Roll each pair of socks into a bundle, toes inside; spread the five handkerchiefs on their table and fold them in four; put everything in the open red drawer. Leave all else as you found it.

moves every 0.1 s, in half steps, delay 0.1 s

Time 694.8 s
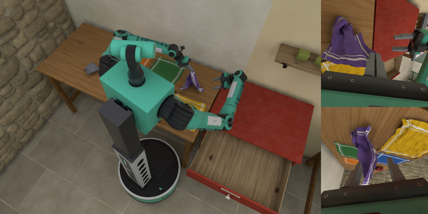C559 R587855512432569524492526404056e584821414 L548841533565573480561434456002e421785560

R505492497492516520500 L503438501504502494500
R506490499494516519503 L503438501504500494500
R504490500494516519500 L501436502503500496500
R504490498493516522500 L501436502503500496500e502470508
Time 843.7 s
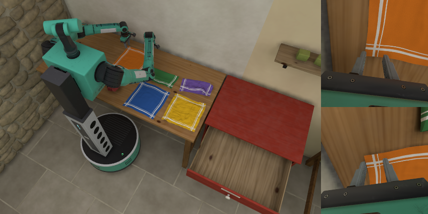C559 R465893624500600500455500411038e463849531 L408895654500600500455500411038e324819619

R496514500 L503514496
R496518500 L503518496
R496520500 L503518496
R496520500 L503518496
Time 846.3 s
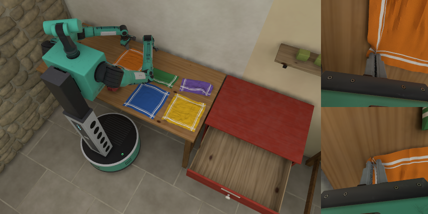C559 R462899622500600500455500411009e461852529 L408901651501600500454500411002e324822618

R499504489 L494504492
hold
hold
hold
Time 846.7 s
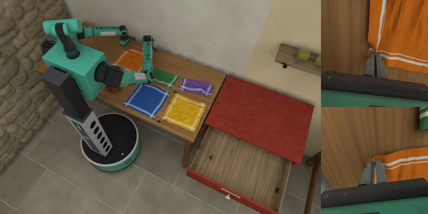C559 R462899621501600500455501411008e461853528 L407901650501600500454500411002e323822618

R498492492502500499500 L495492494503500501500
R495480487504500498500 L492480488504500500500
R495470487504502498500 L492470488505500497500
R494470488504500498500 L492468488
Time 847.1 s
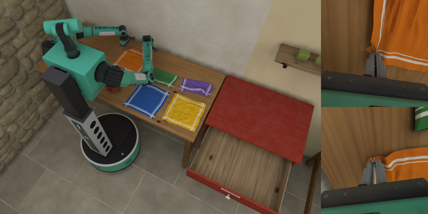C559 R461897620501600502455502411007e462854526 L407899649501600502454502411002e321821619

R495482491 L494480492502500499500
R500494496
hold
hold
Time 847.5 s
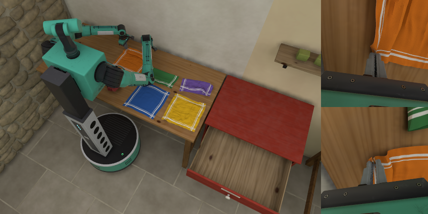C559 R461894619502600503455504411007e462855524 L406895648502600503454504411002e318820620

hold
R493480486507502496500 L491480487507500496500
R487462475514502493500 L484464477514500493500
R484458468516500492500e515514463 L480458470516498492500
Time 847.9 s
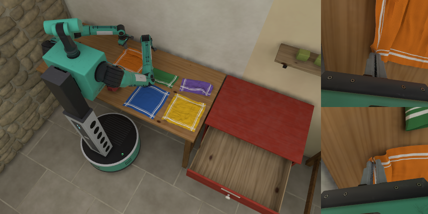C559 R460891617503600507454508411007e462856523 L405893646504600507454508411002e315819620

R484464468513500491500 L482462469514498493500
R485472470513500491500 L483470471514500493500
R485478470514500493500 L481478472517500494500
R483482466516500492500 L479482468517500494500e467494501
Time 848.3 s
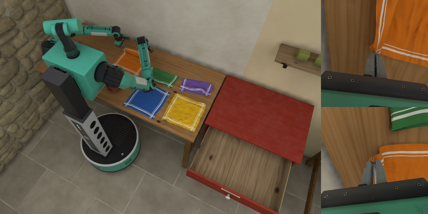C559 R456884611510598519455521413007e465859514 L402886640510598518455521413002e305817621

R480482465518500491500 L480484465518500491500e464494500
R479486464518500491500 L479484464518500491500
R479488464518500491500 L478488462518500491500
R479490464518500491500 L479492464518500491500
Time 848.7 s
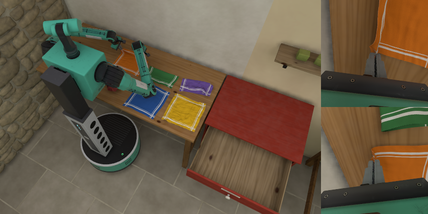C559 R452881603516594531457535417002e466864504 L397882632516593532457535417002e297816621

R478494462518500491500 L479494464518500491500
R478500462518500491500e504512446 L478498462518500491500
R480506461520500490500e505510444 L477504460518500491500
R477512460520500490500e499512440 L477512460518500491500
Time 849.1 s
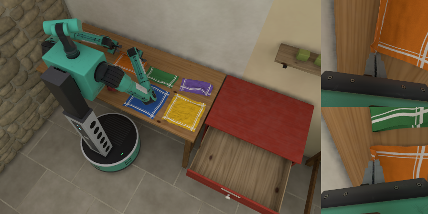C559 R447880595523587544460550423002e466867492 L392882624523587544460549423002e291819619

R476516458518500491500 L477518460518498491500
R477518460518500491500 L478520462520498490500
R481520463518500491500 L479520464518500491500
R480522465512500494500 L480522465512500494500
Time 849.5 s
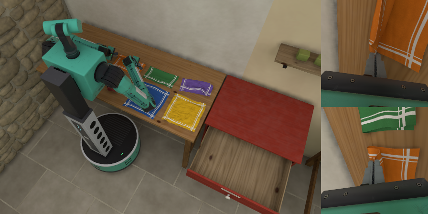C559 R442884587528578556464563431002e465870478 L388886616529578555464562430002e286825615

R482524469509500495500e495502460 L482522469509500495500
R483526471507500496500e497500463 L483526471507500496500
R485528470505500497500 L485528472505500497500
R485530472505500497500 L486530473505500497500
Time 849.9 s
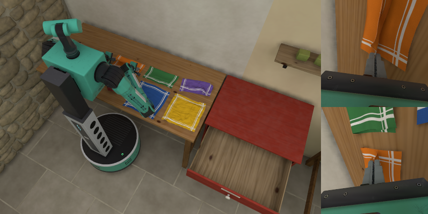C559 R439890580531573561466568435002e463871467 L384892609531573560467568435002e283830611

R488528477505500497500 L488528477507500496500
R493516486504500498500 L493518486
R497504495
hold
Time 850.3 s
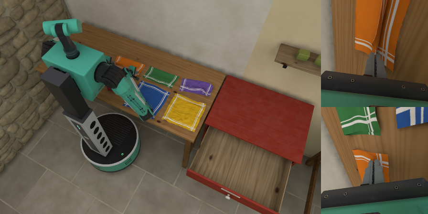C559 R437894576532571563468571437002e462871460 L382897605533570563468571437002e282835608

L499498498
hold
hold
L497498499
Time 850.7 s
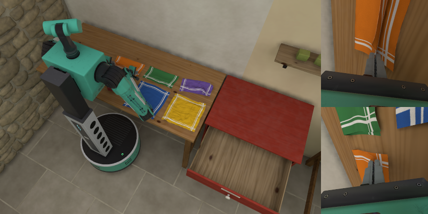C559 R437895576532571563468571437002e462871460 L382897605533571563468571437002e282835608

Le503494505
hold
hold
L499500498
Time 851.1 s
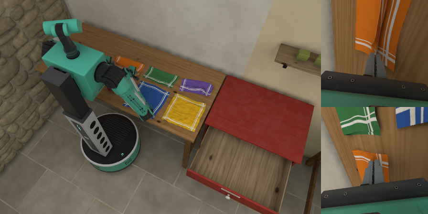C559 R437895576532571563468571437002e462871460 L382896605533571563468571437002e282834609

hold
R499500498 L499500498
R499502498 L499502498
R500504500 L498504501
R498504501
R501500502502500499509 L499500503500500500508
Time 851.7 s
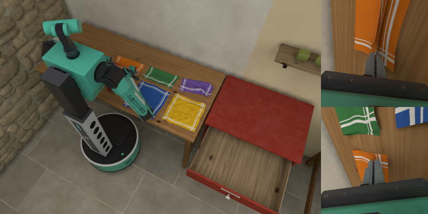C559 R436895577532571563468571437002e461871460 L381897606533571563468571437002e282834609

R502494504 L502494504
R503492505500500500513 L505490504500500500519
R504490507e507498514 L505490504
R505490506500500500511e507498514 L504490507500500500529
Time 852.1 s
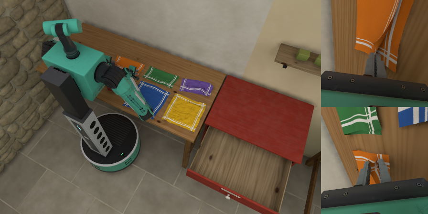C559 R437895578532570563468571437021e461872461 L382897607533571563468571437002e282834609

R505490506e504498512 L504488507
R504488507500500500510e502500513 L504488507500500500534
R503488505e502500513 L504490507
R502492504e502500508 L503492505
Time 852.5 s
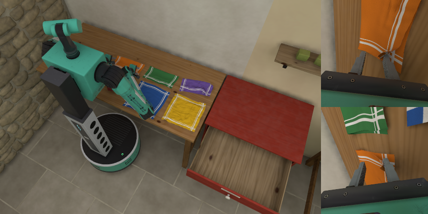C559 R438893580532571563468571437042e462871464 L383895609533571562468570437042e282832610

Re501500506
hold
hold
hold
R499502498488500506500 L500502496488500506500
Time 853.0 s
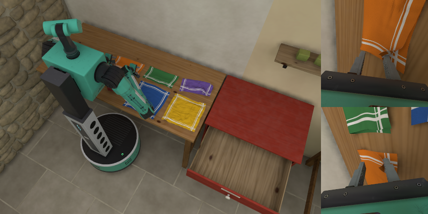C559 R438892580532571563468571437042e463871464 L383894609533571562468570437042e283832610

R498506496473500514500 L499506494475500513500
R500506496470500515500 L498506496470500515500
R497506495470500515503e501498546 L497504495469500518503
R496502493468500516500 L498504492469500518500
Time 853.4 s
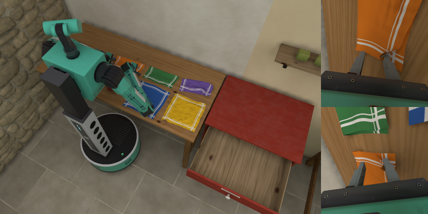C559 R438893580527580553463560429042e462872470 L383895609528580553464560429042e284829612

R496502493468500516500 L498504492470500515500
R496506493470500515500 L496506493470500515500
R496508493470500515500 L496508493470500515500e516480514
R496510493470500515500 L495508491470502515500e517484511
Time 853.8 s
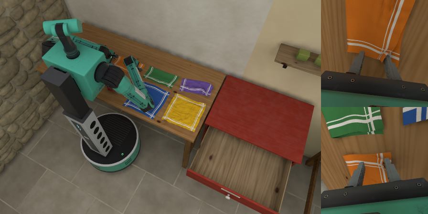C559 R437894579515594530457534416045e461872480 L382896608515594530457534416045e286826615

R498510492470500515500 L496508493470502515500e518490509
R498508492472500515500 L496508493470500515500
R498506492473500514500 L498506492472500515500
R494504488482500509500 L494504485482500509500
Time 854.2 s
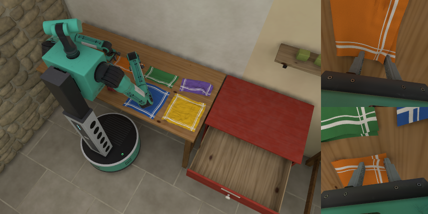C559 R437896578505599511455512412045e459872488 L382899607506599510454512412045e290823617

R490500480 L489500479
R487498475 L487500475
R489500474e503502485 L488500477
R491502478e503500485 L489500479
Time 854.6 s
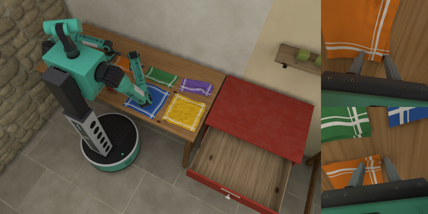C559 R435897574500600500454500411045e458872488 L380900603500600500454500411045e290824617

R489500479e500502487 L489500479
R488500477 L488500477
R489500479 L488502477
R492504484 L492504484
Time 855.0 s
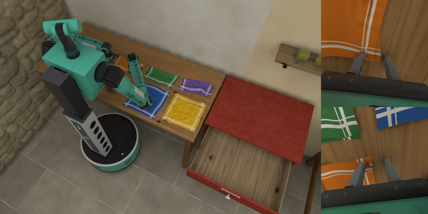C559 R433898570500600500454500411045e458873484 L378900599500600500454500411045e288825616

R495508491 L496508493
R498506496 L500506496
L501502497
hold
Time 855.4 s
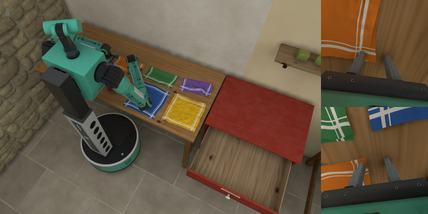C559 R431899567500600500454500411045e457873482 L377901596500600500454500411045e288825615

R502496499 L499498498
R502480499 L499482498
R499460498 L499462498
R499452498e516488523 L499452498
R499456498e545476526 L498456496
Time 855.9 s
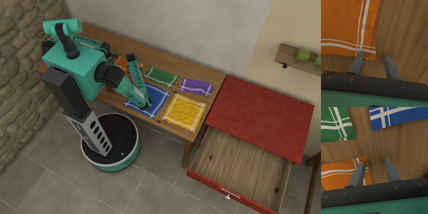C559 R432895567500600500454500411045e458873484 L377897596500600500454500411045e287824616

R501472497e540478520 L499472498
hold
R499498498 L501498497
hold
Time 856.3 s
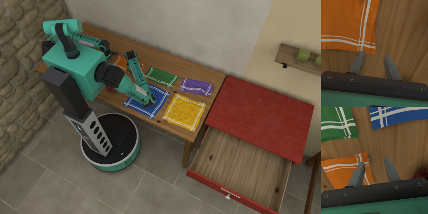C559 R432889567500600500454500411045e464869487 L376891596500600500454500411045e287821617

L499498498
hold
hold
R500500500
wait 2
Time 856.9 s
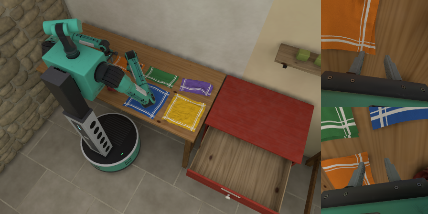C559 R432889568500600500454500411045e464870487 L376891596500600500454500411045e287821617

hold
R499494498 L501494497
R499480498e501482502 L501480497e504480503
R499464498e501464502 L499464498e504462503
R501454497e501456502 L499454498e503456501
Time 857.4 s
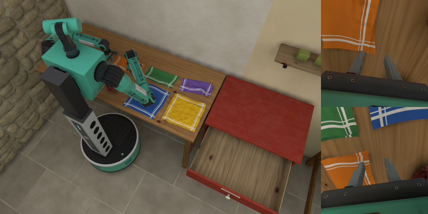C559 R432886568500600500454500411045e464868488 L377888596500600500454500411045e287820617

R501454497e500458504 L499454498e503458501
R499460498e501460502 L500458500e503460501
R499474498e500466500 L500472500e502470499
hold
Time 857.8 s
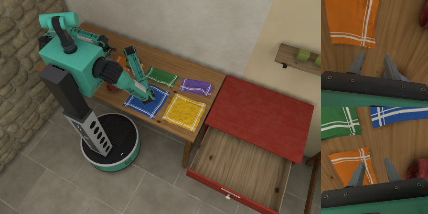C559 R432877568500600500454500411045e464859488 L377879597500600500454500411045e287810618

hold
R499498498
hold
hold
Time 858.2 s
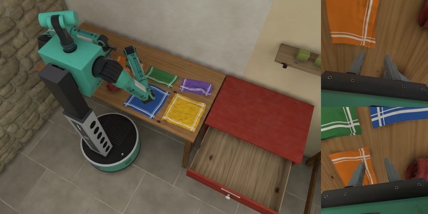C559 R432877568500600500454500411045e464857487 L377879597500600500454500411045e287809617

B498499500
B490495500
L500498496 B478489500
B465483500
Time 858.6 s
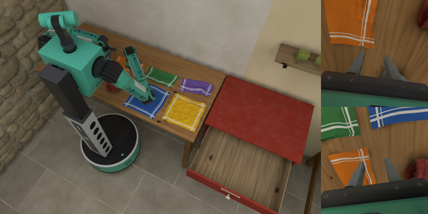C559 R431877565500600500454500411045e464857486 L376879594500600499454499411045e287809615

B455478499
B450475499
B448474500
B449475500
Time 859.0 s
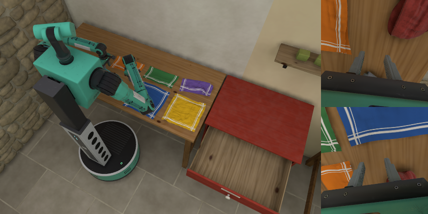C559 R431876541500600500454500411045e464857465 L376878570500600500454500411045e287809595

B454478499
B462482499
B474487500
B486493500
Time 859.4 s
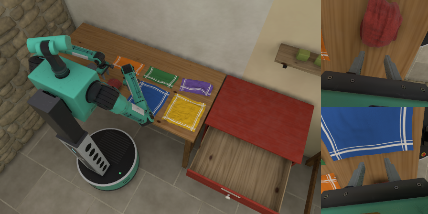C559 R431876520500600500454500411045e463857443 L376878549500600500454500411045e287809573

hold
hold
hold
hold
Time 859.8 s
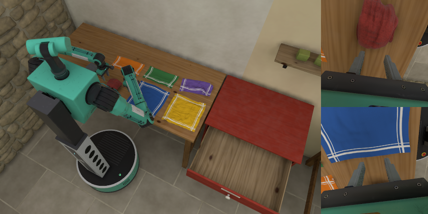C559 R431877520500600500454500411045e463857439 L376879549500600499454500411045e287809569

hold
hold
hold
hold
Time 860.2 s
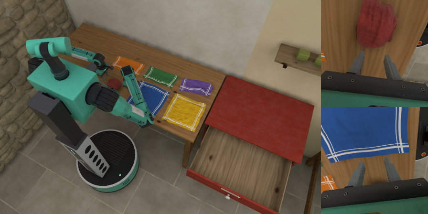C559 R431877519500600500454500411045e463857438 L376879548500600500454500411045e287809569

hold
L504498503500498500503
L520498526500484500500
L539500554500470500504
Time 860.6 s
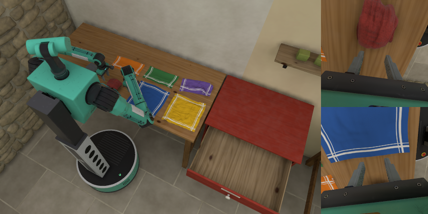C559 R431877519500600500454500411045e463857439 L377879549500600499456500410048e287809569

L546500564500464500500
L548500563500462500504
L544502560500462500500
L540502556500462500504
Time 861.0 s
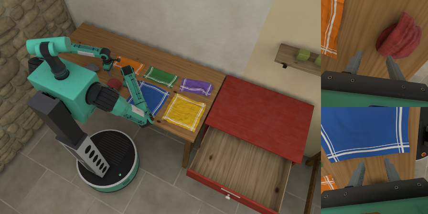C559 R431877519500600500454500411045e463857439 L387879563500600499482499402056e294810570

L538502552502462499500
L537504551502462499504
L536506549502464499500e541502501
L533508546500464500504
